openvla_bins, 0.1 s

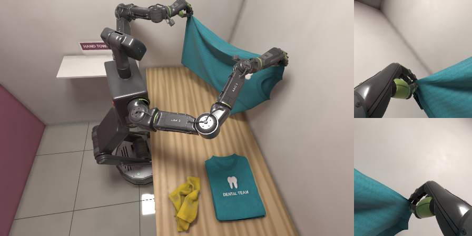R 482 -261 784, 80 20 57, 50 -74 -44, 0, tips 14 42 123, 21 57 126, 4 57 126, -12 49 122, -27 51 109. L 73 -626 1003, 60 -2 80, -57 69 44, 0, tips 20 -49 121, 24 -62 126, 4 -51 123, -13 -52 121, -28 -53 109. Base. Camera 1020, 7 -56 -82

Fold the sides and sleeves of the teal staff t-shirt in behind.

127 121 134 128 126 125 0 128 128 128 128 128 128 128 128 128 128 128 128 128 128 128 123 124 130 128 126 125 0 128 128 128 128 128 128 128 128 128 128 128 128 128 128 128 129 128 125
